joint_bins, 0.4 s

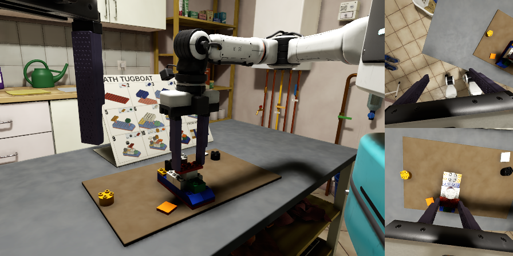R joints 83 59 -85 115 -94 91 -88, 409 -259 90, 1 -1 -100, -59 -81 0, 57. L joints 113 29 -95 100 -70 92 -110, 428 99 235, 0 0 -100, 0 -100 0, 128. Torso joints 342. Base. Camera 236 251 318, 30 -92 -26, -95 -32 3

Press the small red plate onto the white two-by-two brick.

130 128 130 129 130 131 129 93 128 128 128 129 128 128 128 255 128 128 128 128
